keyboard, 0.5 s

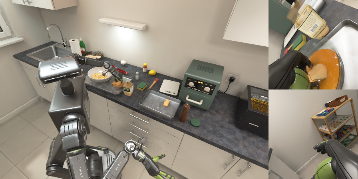R 181 801 337, 89 43 17, 19 0 -98, 96, tips 15 -12 123, 21 106 124, 4 106 126, -13 107 121, -27 101 104. L -147 882 1191, 10 98 19, -92 2 39, 15, tips 14 -26 124, 15 -68 125, 6 -44 68, -10 -41 60, -22 -40 55. Base. Camera 911, 0 63 77, 100 -1 0

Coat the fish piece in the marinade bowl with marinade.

L> f1 s1 x15
